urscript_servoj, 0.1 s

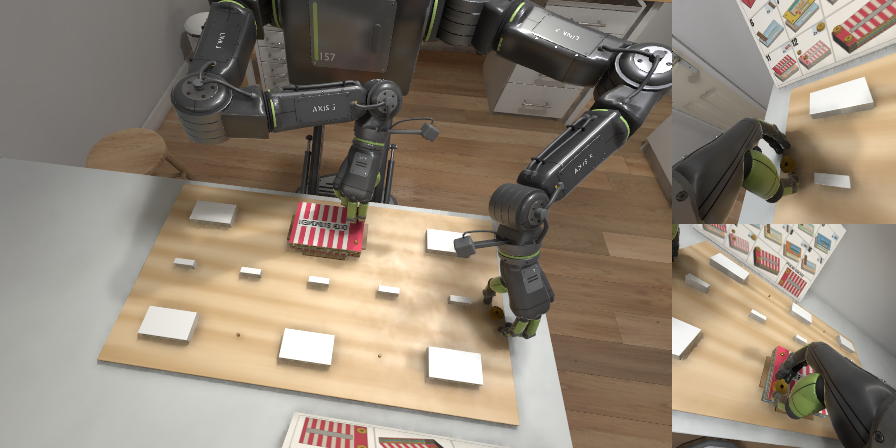R joints 84 1 -96 113 51 -108 122, 368 66 60, 0 1 -100, 98 -22 0, 16, tips 16 31 124, 23 61 125, 6 63 125, -11 43 56, -22 41 51. L joints 94 58 -111 102 49 -66 88, 540 340 28, 0 -1 -100, -86 -50 0, 40, tips 15 -19 124, 24 -74 125, 6 -74 125, -10 -40 66, -22 -39 60. Torso joints 331. Base. Camera 777 59 636, -54 -6 -84, -14 99 2
servoj([1.4698, 0.0213, -1.6709, 1.9803, 0.8950, -1.8767, 2.1228]) # right
rq_move(211) # right
set_thumb([0.016, 0.031, 0.124]) # right
set_index([0.023, 0.061, 0.125]) # right
set_middle([0.006, 0.063, 0.125]) # right
set_ring([-0.011, 0.043, 0.056]) # right
set_little([-0.022, 0.041, 0.051]) # right
servoj([1.6341, 1.0098, -1.9288, 1.7742, 0.8605, -1.1571, 1.5393]) # left
rq_move(149) # left
set_thumb([0.015, -0.019, 0.124]) # left
set_index([0.024, -0.074, 0.125]) # left
set_middle([0.006, -0.074, 0.125]) # left
set_ring([-0.010, -0.040, 0.066]) # left
set_little([-0.022, -0.039, 0.060]) # left
set_torso([0.331])
set_base([0.000, 0.000, 0.0000])

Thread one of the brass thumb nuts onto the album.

servoj([1.4867, 0.0189, -1.6873, 1.9786, 0.9099, -1.8613, 2.1329]) # right
rq_move(249) # right
set_thumb([0.016, 0.032, 0.124]) # right
set_middle([0.007, 0.063, 0.125]) # right
set_ring([-0.011, 0.043, 0.055]) # right
servoj([1.6326, 1.0098, -1.9293, 1.7734, 0.8594, -1.1554, 1.5401]) # left
set_index([0.024, -0.075, 0.125]) # left
set_little([-0.021, -0.039, 0.060]) # left
